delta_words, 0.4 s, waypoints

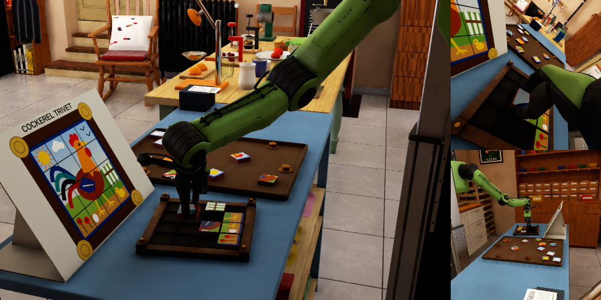R -76 536 1008, 0 100 4, 11 -4 99, 40, tips 15 18 124, 24 73 126, 6 73 125, -10 43 56. Base. Camera 605, 0 37 93, 100 -1 0

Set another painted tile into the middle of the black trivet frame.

R left 1 down 11 near 1 tipaway 0 close 14t501511499i499493499m500495499r500500500 B500500500
